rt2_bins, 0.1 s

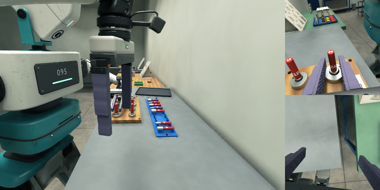R 420 -160 225, 0 0 -100, 0 -100 0, 128. L 257 241 64, 16 -92 -34, -98 -17 0, 31. Base. Camera 534 -454 367, -18 94 -29, 98 19 2

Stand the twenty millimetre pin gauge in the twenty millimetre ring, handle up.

0 128 128 128 128 128 128 0 128 128 138 131 129 129 193 128 128 128
